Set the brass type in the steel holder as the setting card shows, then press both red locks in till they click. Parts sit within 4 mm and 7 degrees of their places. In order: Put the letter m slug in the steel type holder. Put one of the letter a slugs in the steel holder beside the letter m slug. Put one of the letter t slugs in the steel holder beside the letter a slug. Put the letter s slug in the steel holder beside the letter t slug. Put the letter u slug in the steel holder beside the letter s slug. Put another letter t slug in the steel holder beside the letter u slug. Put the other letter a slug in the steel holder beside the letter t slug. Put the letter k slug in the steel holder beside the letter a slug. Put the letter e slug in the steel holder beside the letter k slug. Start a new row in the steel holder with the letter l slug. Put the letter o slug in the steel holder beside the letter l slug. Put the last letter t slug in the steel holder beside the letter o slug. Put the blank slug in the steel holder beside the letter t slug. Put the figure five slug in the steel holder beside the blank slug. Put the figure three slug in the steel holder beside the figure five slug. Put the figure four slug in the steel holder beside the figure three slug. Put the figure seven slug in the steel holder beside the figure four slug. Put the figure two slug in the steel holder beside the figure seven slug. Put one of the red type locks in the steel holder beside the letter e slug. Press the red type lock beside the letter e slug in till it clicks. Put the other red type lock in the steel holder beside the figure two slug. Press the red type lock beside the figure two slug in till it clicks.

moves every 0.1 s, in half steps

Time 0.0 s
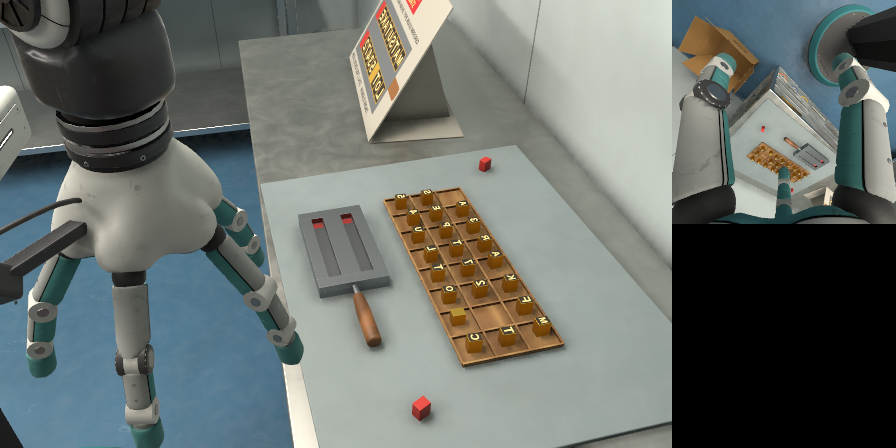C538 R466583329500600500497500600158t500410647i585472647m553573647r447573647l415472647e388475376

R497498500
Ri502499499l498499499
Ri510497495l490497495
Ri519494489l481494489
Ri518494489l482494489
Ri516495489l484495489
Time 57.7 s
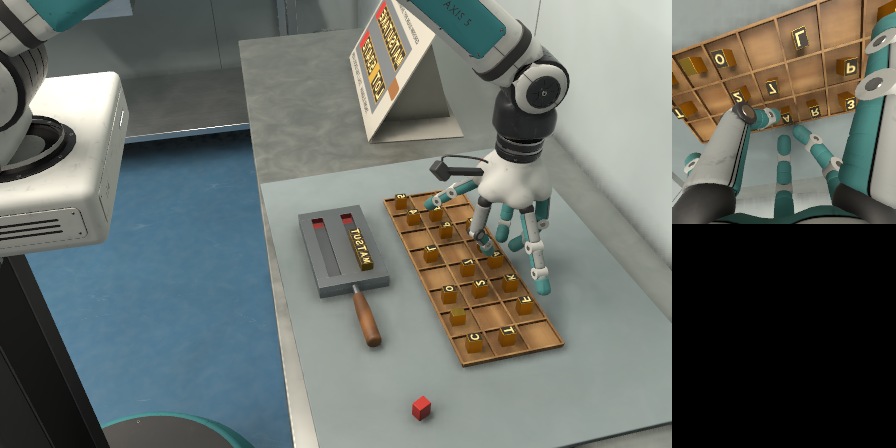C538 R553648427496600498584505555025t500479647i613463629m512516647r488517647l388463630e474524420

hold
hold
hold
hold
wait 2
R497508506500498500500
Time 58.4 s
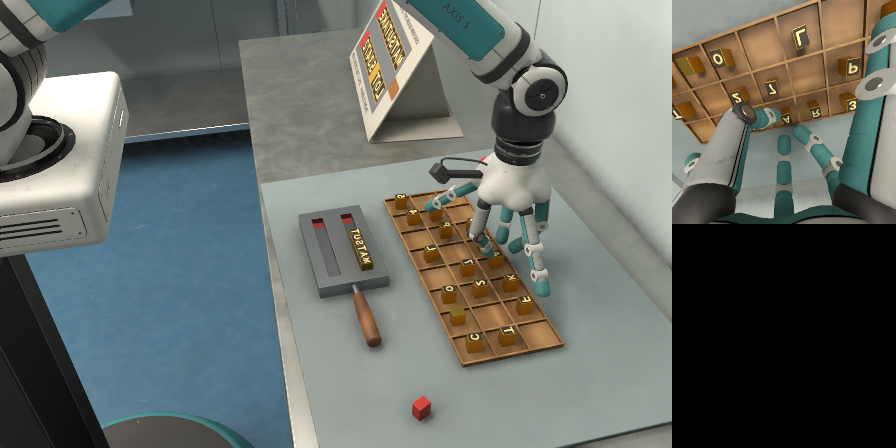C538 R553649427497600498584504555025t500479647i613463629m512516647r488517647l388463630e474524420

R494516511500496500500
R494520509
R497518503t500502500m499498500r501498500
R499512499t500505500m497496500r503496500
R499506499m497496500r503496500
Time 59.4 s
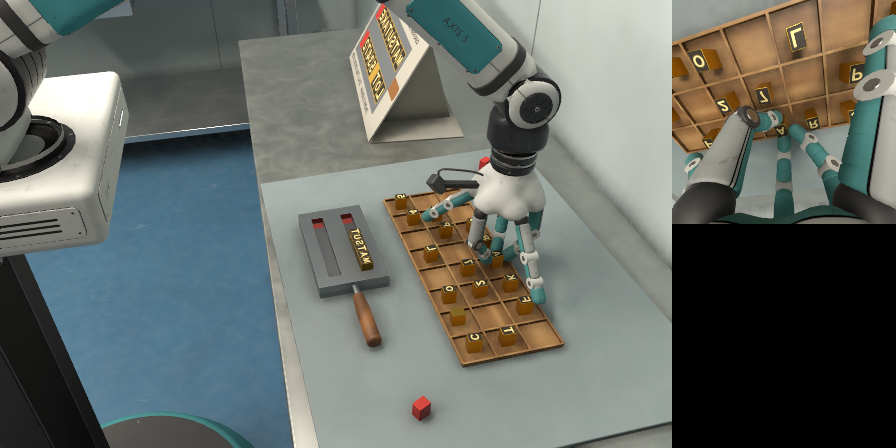C538 R553654428496600498583504556015t500483647i611464631m508511646r490514647l389464631e476527421

R499480499i497501503l502501501
R496458499
R487442502
R475438506i500500499
R449458515500502500500
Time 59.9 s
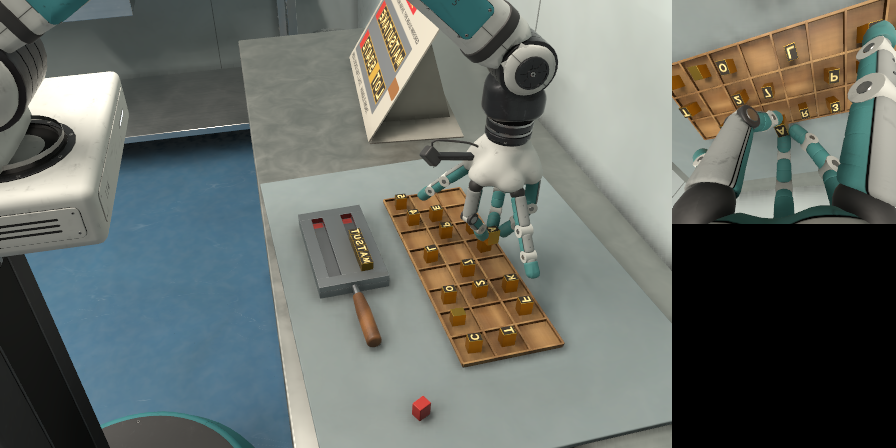C538 R549642430497600498583504556016t500483646i609465633m508512646r490514647l394466635e471519421

R421482524500504500500
R399494530499504501500i500500501
R387498533500506503500
R383498534501506501500
R384498535500504500500
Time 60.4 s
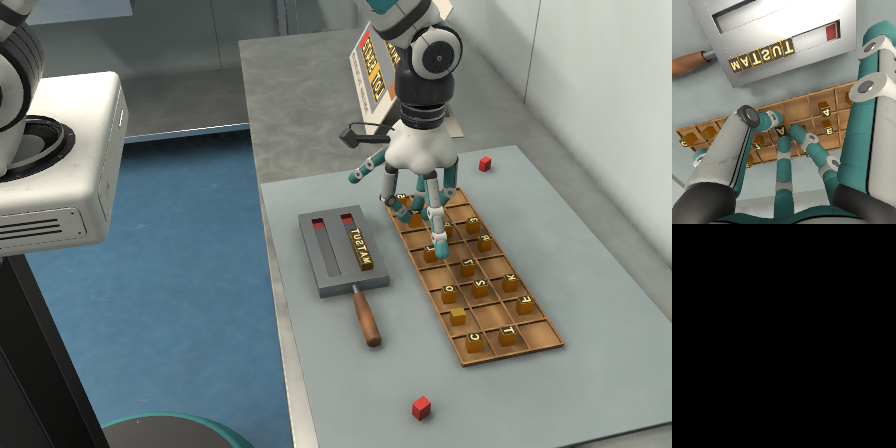C538 R520641439497600497585504552016t500483646i609465633m508512646r490514647l394466635e457504425

R390498533500504500500
R400500528501504501500i501500499
R428508519501504501500
R455518512i500500499
R479520505i499500501
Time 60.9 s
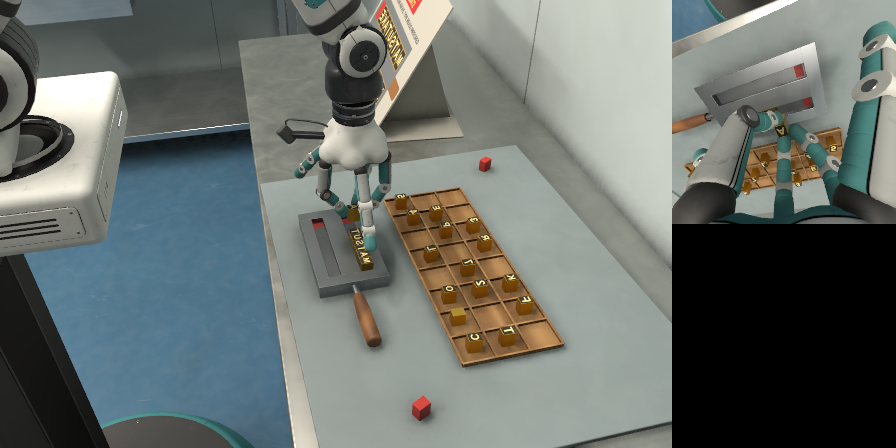C538 R500644446497600497587504549016t500483646i608465633m508512646r490514647l394466635e447497429

R493516499
R499506496501500501500
Ri500500499
R499498499i501500499
R499498499
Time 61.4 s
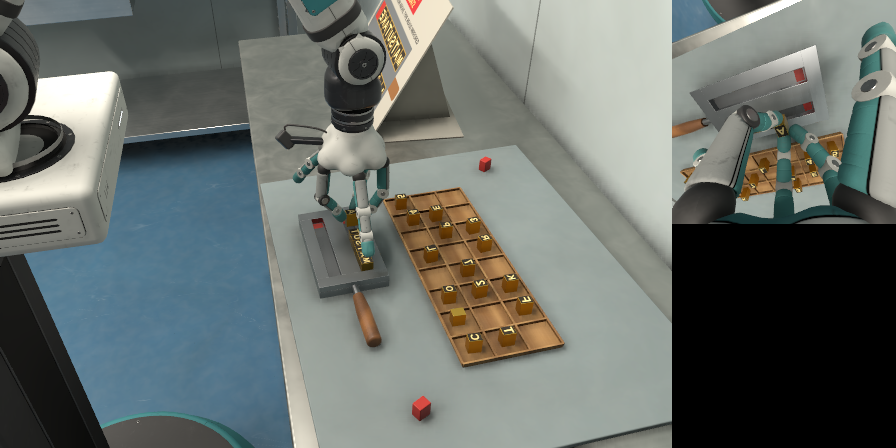C538 R500646446496600498587504549016t500483646i609465633m508512646r490514647l394466635e449498430

Ri500500501
Ri499500501
Ri499500501
Ri501500499
hold
R500500497
R501502499500502500500
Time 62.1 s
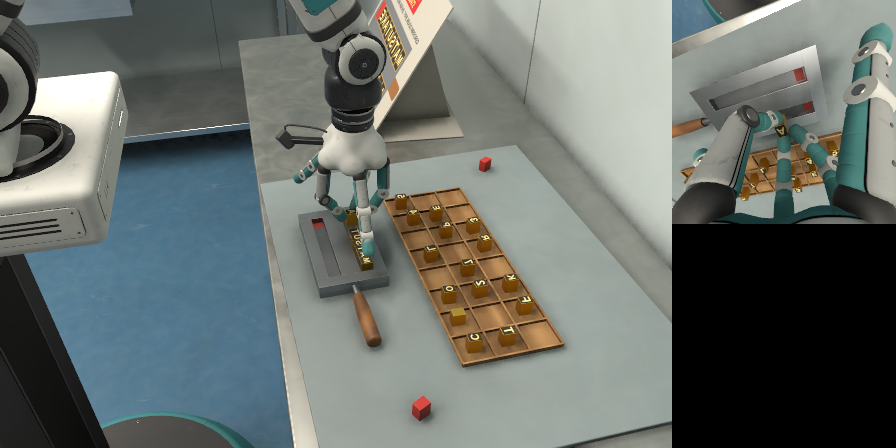C538 R500646446496600498587504549016t500483646i608465634m508512646r490514647l394466635e449498430

R501506499
R499508496
R498512493
R498512493
R500512494
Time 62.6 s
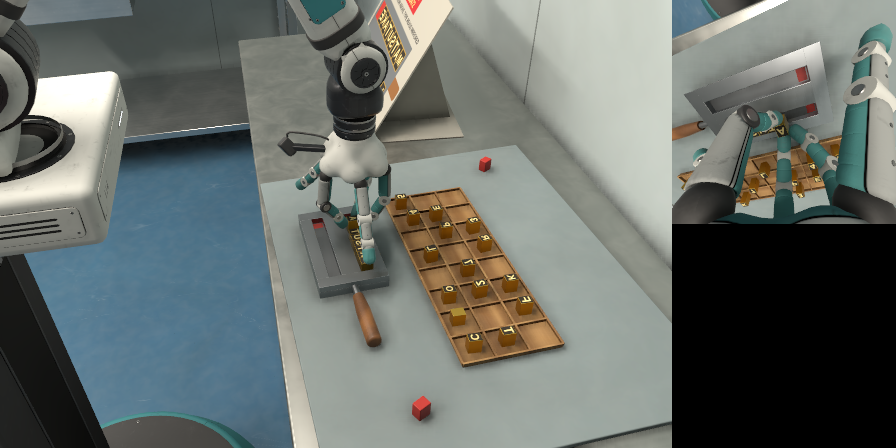C538 R500649445496600498587505548016t500483646i608465634m508512646r490514647l394466635e451500430

R500512497
R497512497
R497510497
hold
R500500497
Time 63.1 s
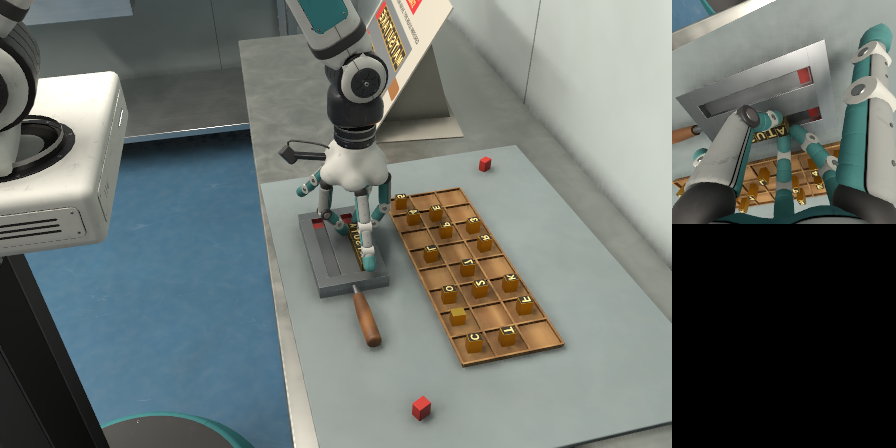C538 R500652445496600498587504548016t500483646i608465634m509512646r490513647l394466635e453501430

hold
hold
R499498499t500501500i501499499r500499500l498499498
Rt500501500i501500500r499500500l499500500
Rt500499500m500501500
Rm501501500r499501500l499500499
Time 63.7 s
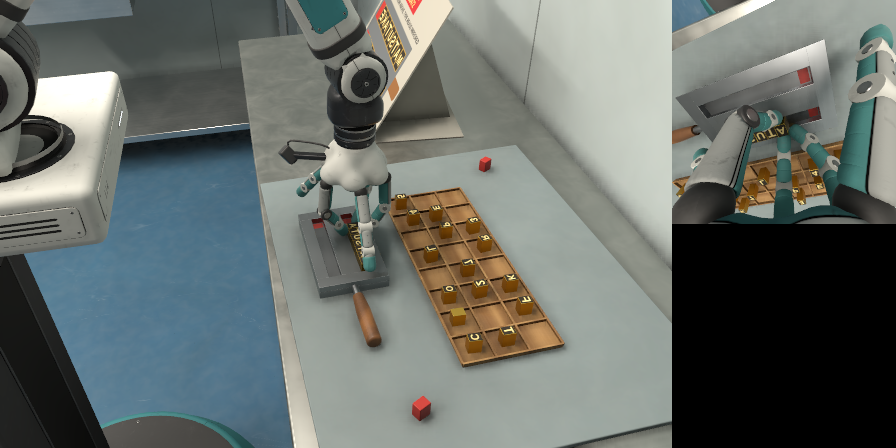C538 R500652445496600498587504548017t500483647i607466634m509512646r490514647l394466636e453501431

Rt500498500i499500501m501502500r499501500
Ri500499500m501502500r499502500
Rt500497500i500500501m502502500r498503500
Rt500499500
Rm501502500
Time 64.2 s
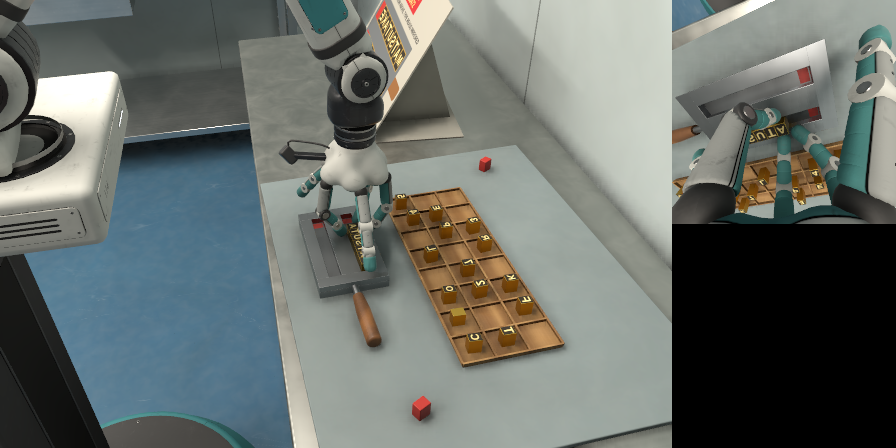C538 R500652445496600498587504548023t500480647i607466634m511515646r488516647l394466635e453501431

Ri503499498m501502500l499499499
Ri501499499
Ri501500499
Ri501500500
R500494497i501500500
R500478497
R500464497i502499499l497499497
R504466493i502499498l495499496
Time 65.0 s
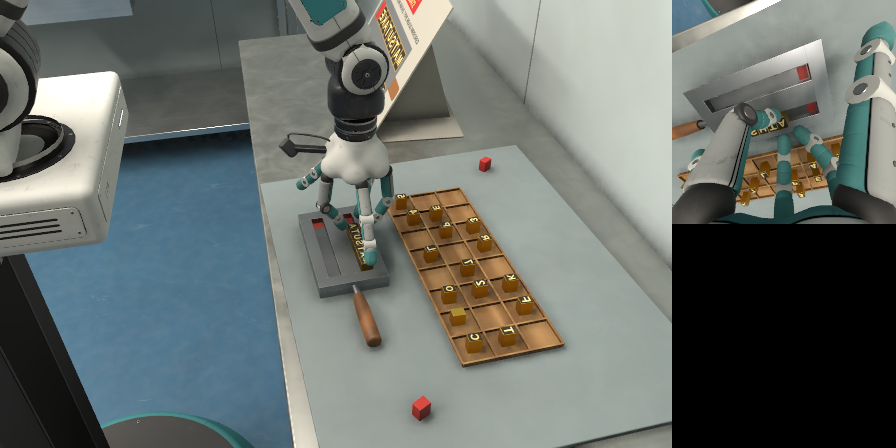C538 R501647445496600498587504549024t500480647i609465633m511516646r488517647l393465634e450499430

R518476487i504499496l495499496
R546488473500502500500i503499497l497499497
R572496458500504500500
R590500448500506500500l499500499
R601498442500506500500l498499498
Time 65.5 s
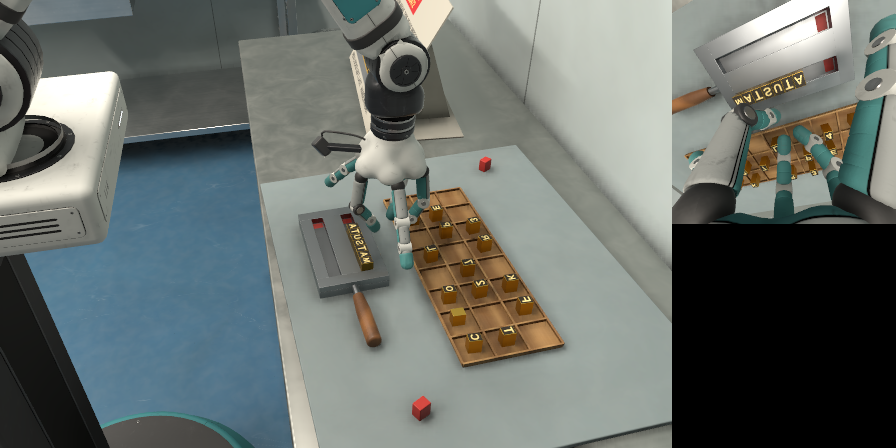C538 R516645436496600498589504546024t500480647i612464629m511516646r488517647l391465632e456502425

R604498439500506500500
R604498439499504499500l496499496
R604498439499504499500
R601498442500506497500
R587504451500506497500l497499497
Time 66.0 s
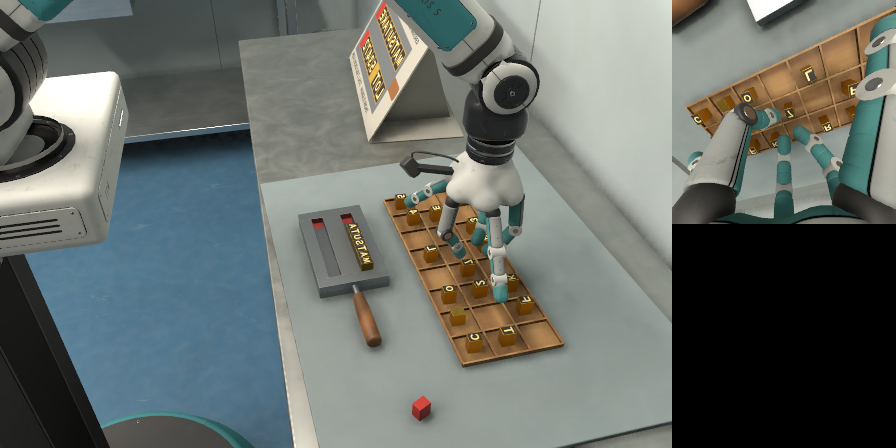C538 R545644420495600499591505541024t500480647i612464629m511516646r488517647l389464631e469516417

R570508459
R542514474499502499500
R518518487
R504514496
R500504500
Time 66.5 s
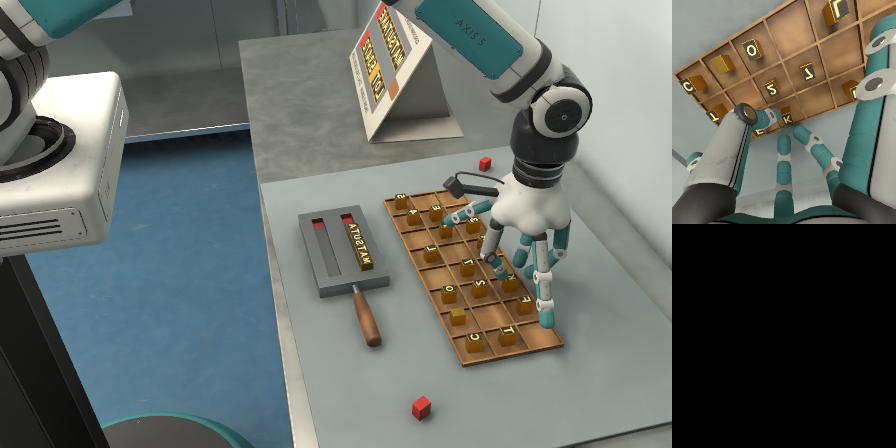C538 R556648413496600498592505540024t500480647i612464629m511516646r488517647l389464631e476526414

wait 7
R497498500
hold
hold
hold
R497506506
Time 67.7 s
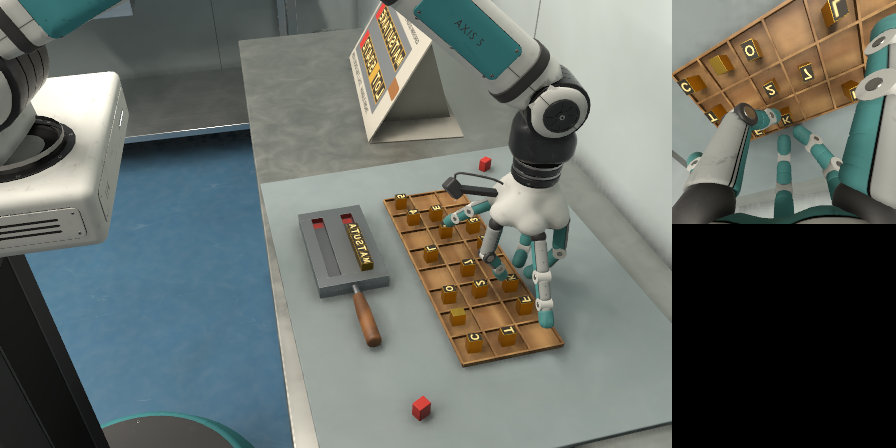C538 R556649414496600498592504540024t500480647i612464629m511516646r488517647l389464631e476526414

R496514513500498500500
R496520510
R497518503t500502500m500499500r501498500l498499498
R499512499t500506500m498496500r503496500
R500506497r503496500
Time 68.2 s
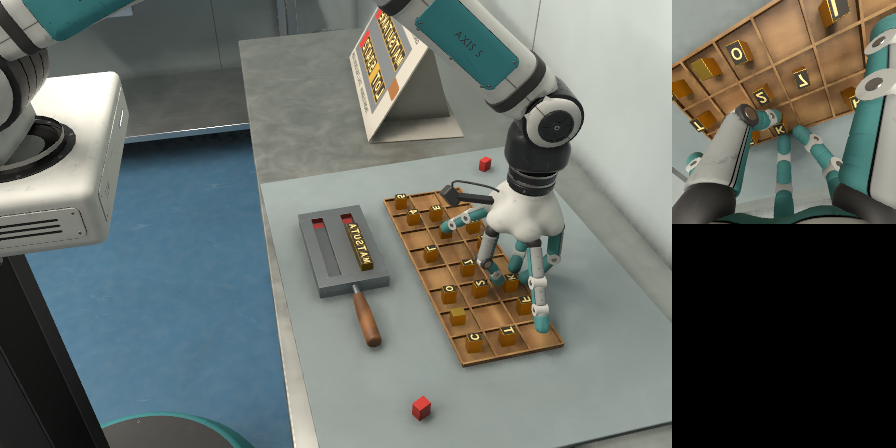C538 R555653416496600498591505541021t500482647i612464629m511515647r489515647l388464630e477528415

Rt500506500m497496500r503496500
Rt500501499m497496500r500499499
Rt500502499m498498500r501498499
R497500500t500503498i499500501m500500499r502497498l501500500
Ri497501502l501500501
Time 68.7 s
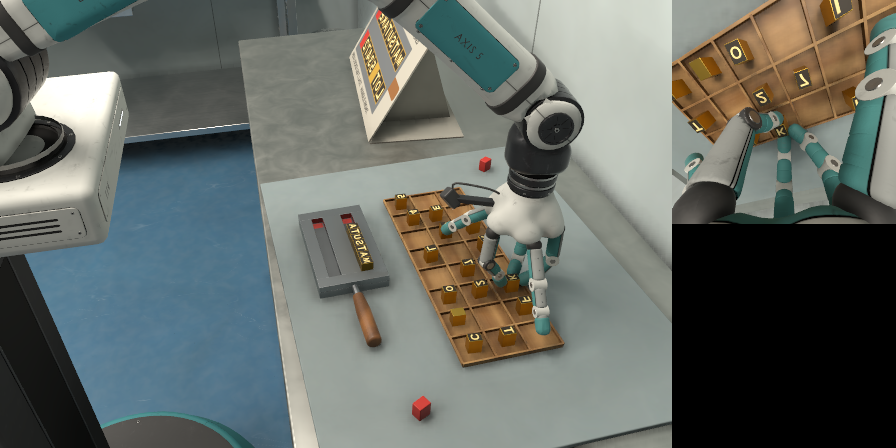C538 R556654416496600498591505540015t500485647i612464629m508511646r490515647l388464630e477529415

Ri497501503l501500501
R499488499i497501502r501497499
R499470499
R493450502
R486436506
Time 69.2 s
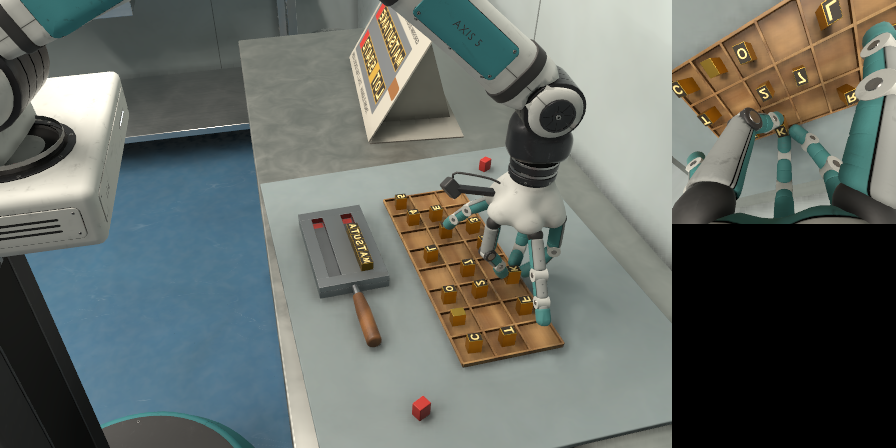C538 R555648416496600498591504540015t500485647i608465633m509512646r490515647l389464631e475525415

R466446517500498500500
R440470533500496500500
R416490546501496501500
R402498555501496501500
R396498558500496500500
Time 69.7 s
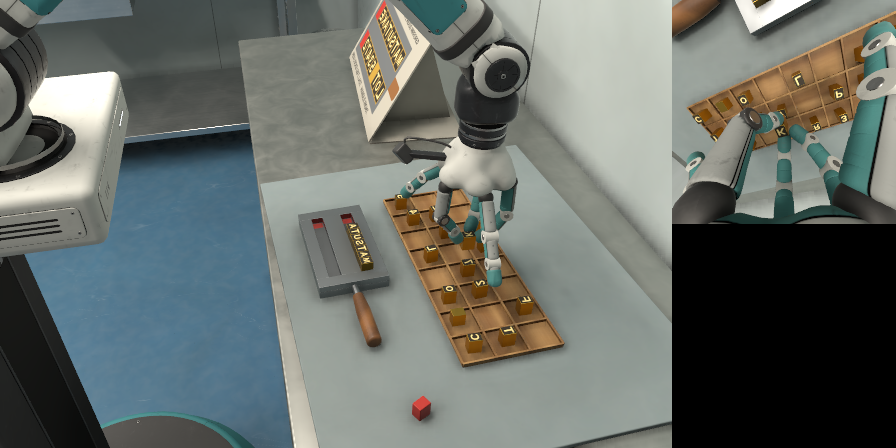C538 R537641427496600498590504543015t500485647i608465632m509512646r490515648l389464631e464510420

R395498559500494500500
R392498559501494501500
R393498558501496501500
R400498554501496501500
R412498548500496503500
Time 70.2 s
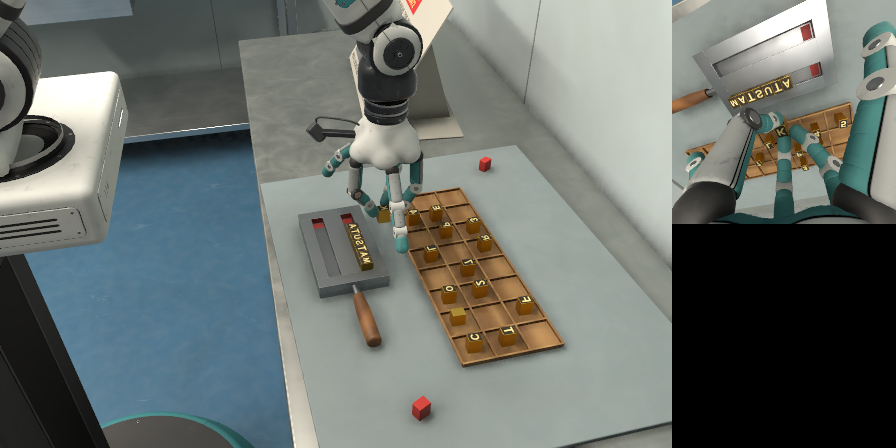C538 R509641444497600498588504547015t500485647i608465632m509512646r490515648l389464631e450498428

R434506536500496503500
R461520520
R483522509
R494514500
R497506497
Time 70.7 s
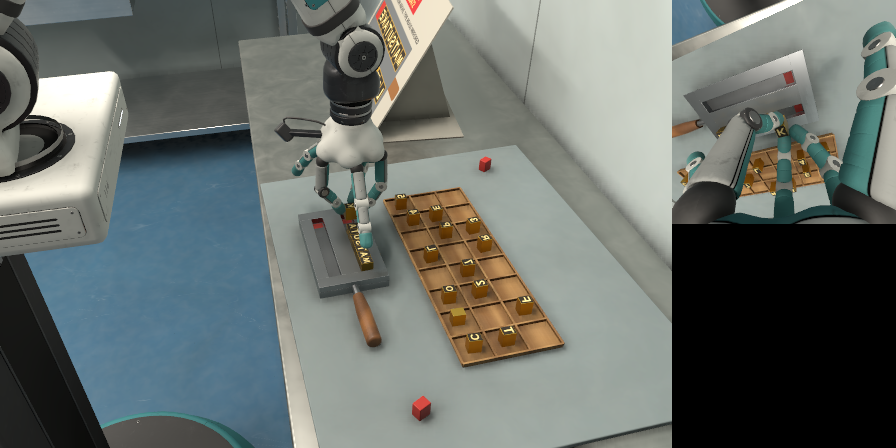C538 R499645450496600498587505549015t500485647i608465632m509512646r490515648l389464631e448498431

hold
hold
hold
hold
R500498497
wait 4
R500498497501496499500
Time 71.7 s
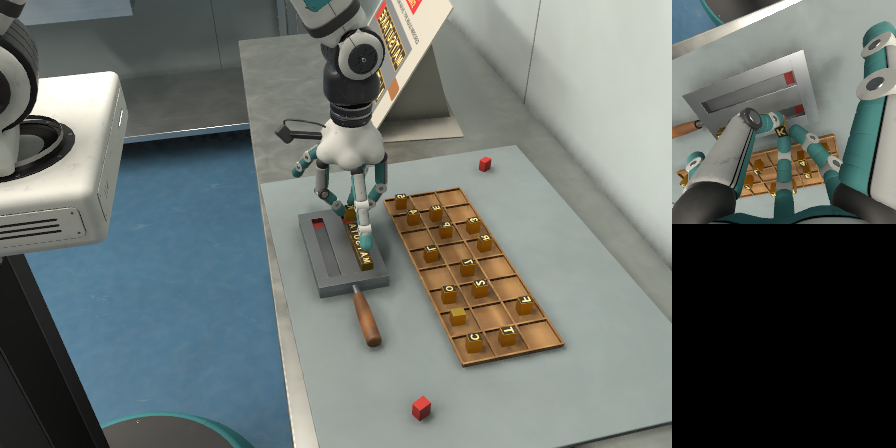C538 R499645449496600498587505549015t500485647i608465632m509512646r490515648l389464631e448498431

R501500499501494499500
R500506497
R500510497
R500512494
R498512493
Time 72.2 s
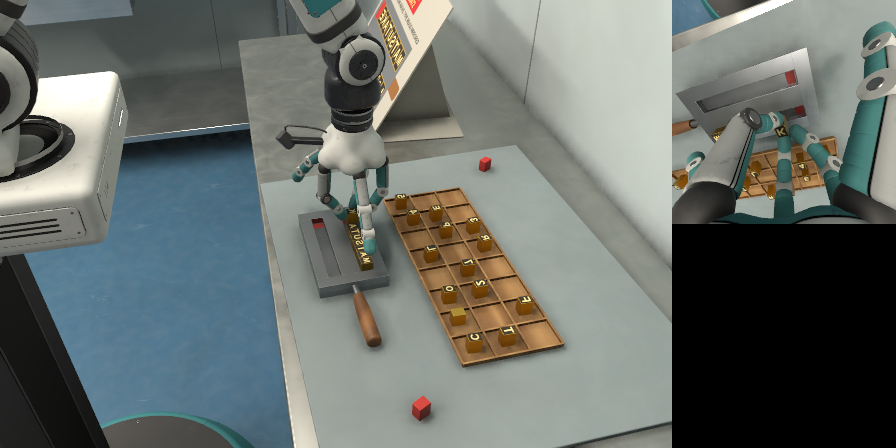C538 R499648449496600498586504551015t500485647i608465632m509512646r490515648l389464631e450499432

R499512496
R499512496
R499512496
R500510497
hold
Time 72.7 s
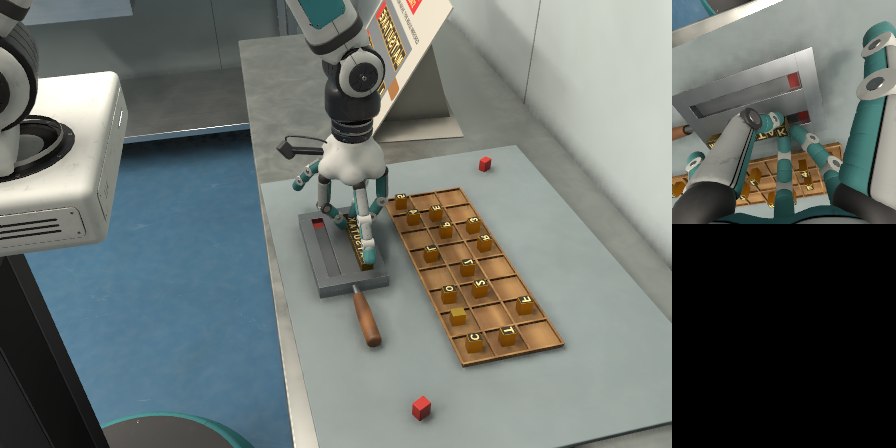C538 R499651449496600498586504551015t500486647i608465632m509512646r490515647l389464631e452501432

R500500497
hold
hold
Rt500501499r501498499
R499498499t500501500r499500500
Rt500499500
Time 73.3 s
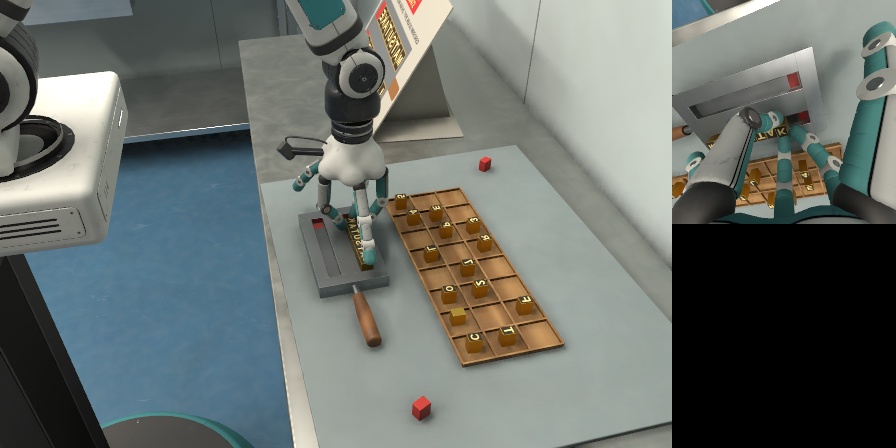C538 R499651449496600498586504551016t500485647i608465632m509512646r490515647l389464631e453501432

Rm501501500r499501500
Rt500499500m501502500r499501500
Rt500499500m502502500r499502500
Rt500496499m502503500r498504500
Rr498503500
Rt500498500m501501500
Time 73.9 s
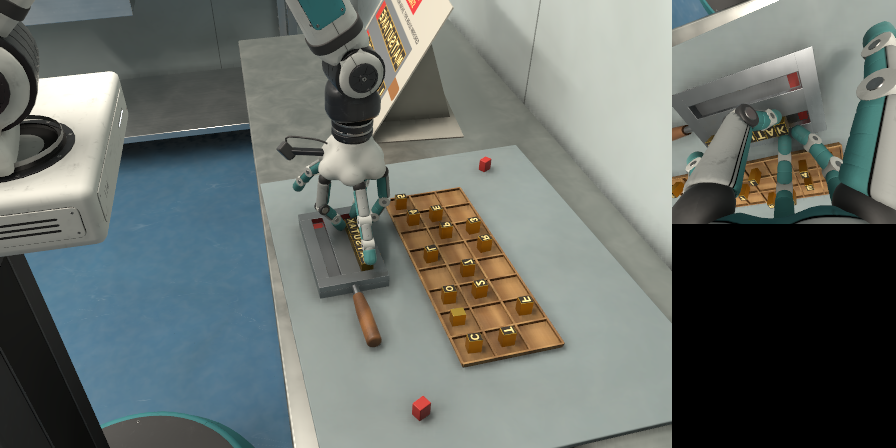C538 R499651449496600498586504551023t500481647i608465632m511515646r488518647l389464631e452501432

Rt500499500i502499499r500499500l499500499
Ri503499498m500501501
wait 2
R500480497i501500499l498499498
R500462497m501500500l497499497
R507464498
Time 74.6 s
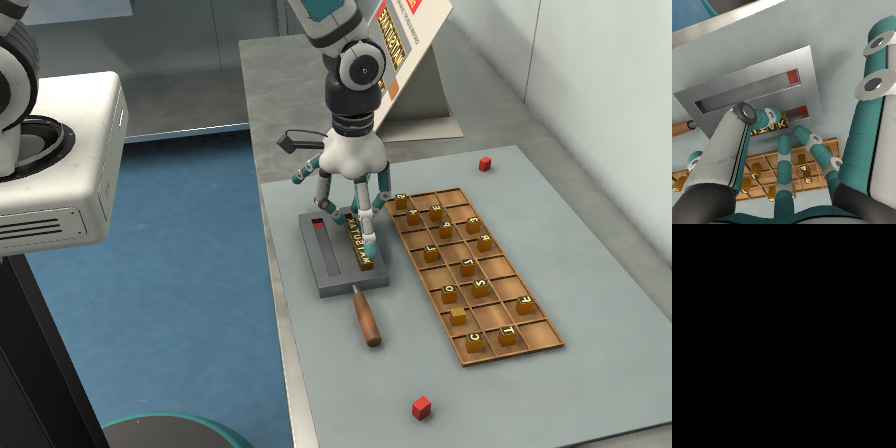C538 R500647448496600498586504551024t500480647i612464630m511516647r488517647l390464632e450499431

R521476504i501499499l497499497
R551488511l497499497
R581496517
R599498521
R608498524
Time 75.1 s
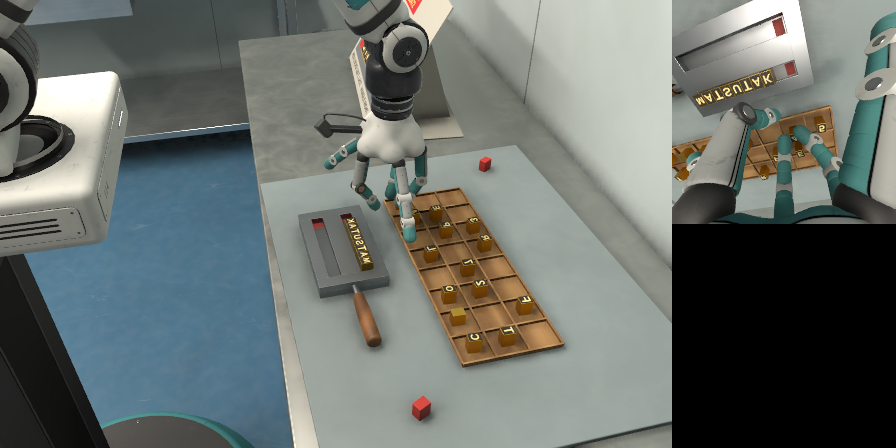C538 R517644452496600498586505551024t500480647i613463629m512516647r488517647l389464631e456504432

R596504521499502499500
R575510515
R545516508
R520518503
R504512499
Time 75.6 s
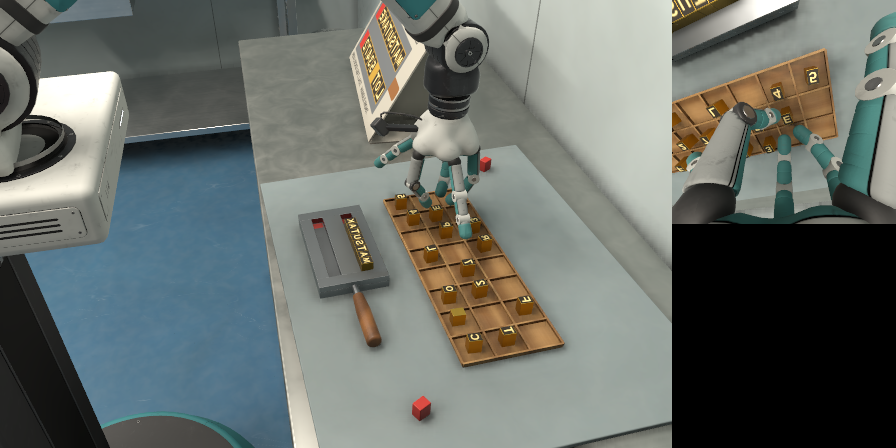C538 R535648456496600497586505550024t500480647i613463629m512516647r488517647l389464631e466516435

hold
R499498499
hold
hold
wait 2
R496508504500498500500
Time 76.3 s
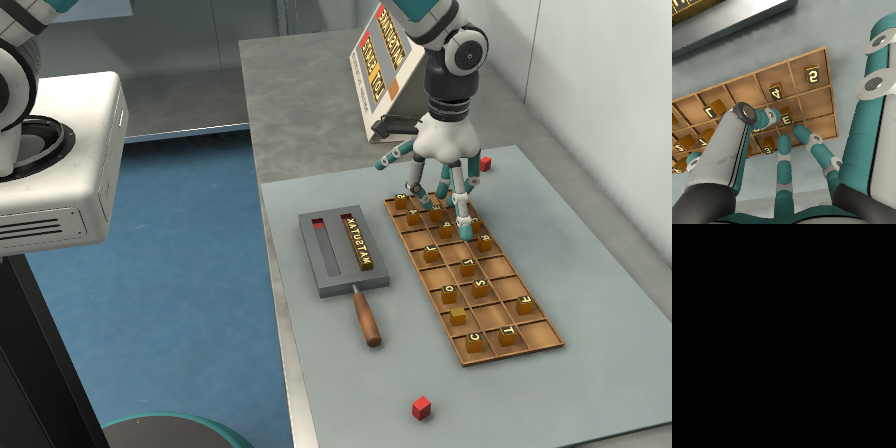C538 R535649456496600497586505550024t500480647i613463629m512516647r488517647l389464631e466516435

R496516510
R496520507
R499518501t500502500m499499500r501497500
R499512499t500505500m497496500r503495500
R497506497t500505500
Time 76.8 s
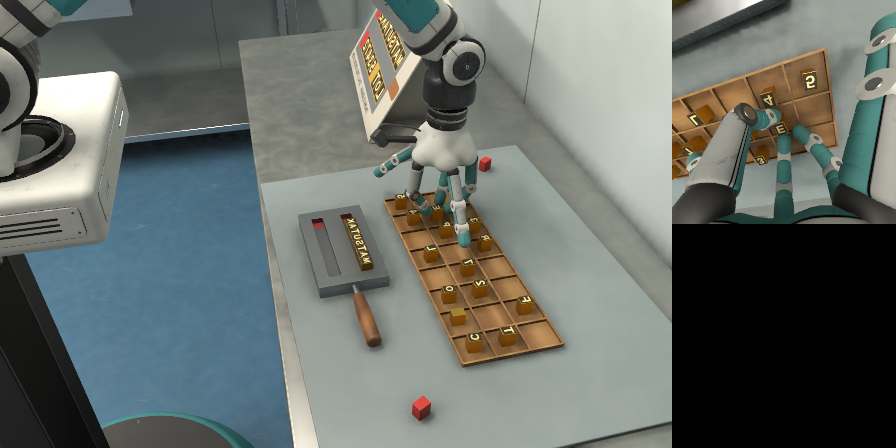C538 R535654458496600497586505551021t500482647i613463629m511515647r489515647l389464631e468519437

Rt500505500m497496500r504495499
Rt500500499m496496500r501499499
Rt500502499i499501501m499499499r502497498l499500499
Ri498501502
R499496499i497501503m501501499r501497499l501500500
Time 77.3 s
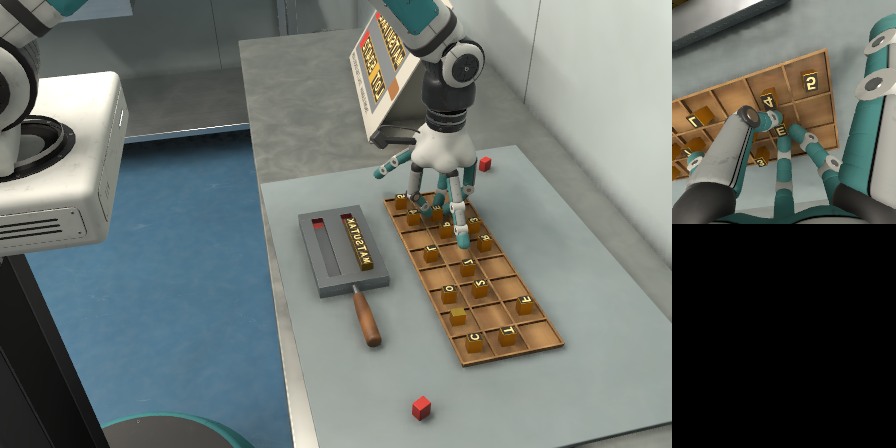C538 R534654458496600497586505551015t500484647i612464630m508511646r491513647l390464632e468519437

R499480499i497501503m500501500
R497460497
R489442494
R476436493
R448456491
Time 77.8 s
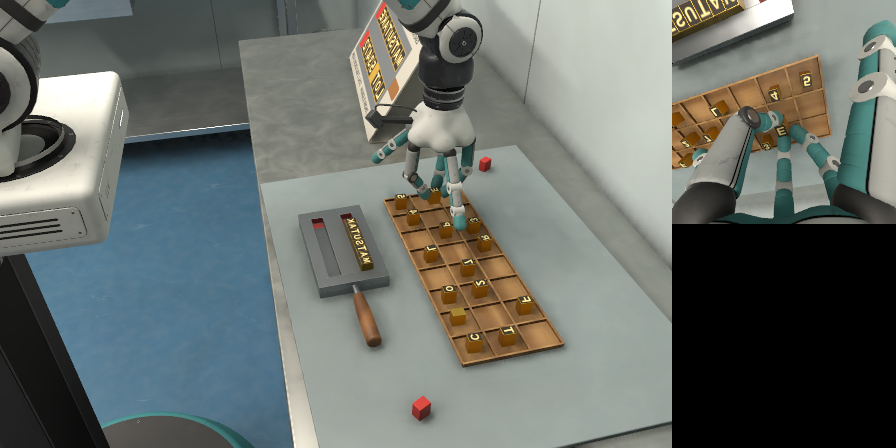C538 R532643458497600497586504551016t500484647i609465633m509512646r490514648l394465635e462512435

R416482486
R395494482501502501500
R388496480
R399500480500502500500
R418504484
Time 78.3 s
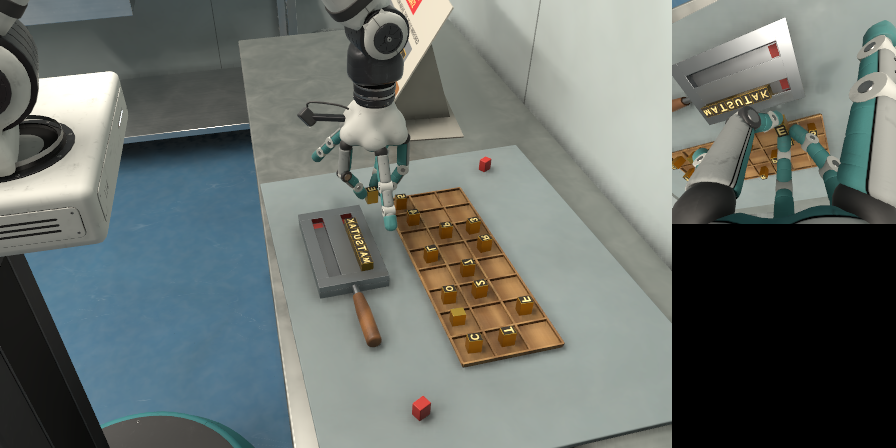C538 R505641454497600498587504550016t500484647i609465633m509512646r490514648l394465635e448498432

R449516489
R477524495500502503500
R491520497
R497508497
hold
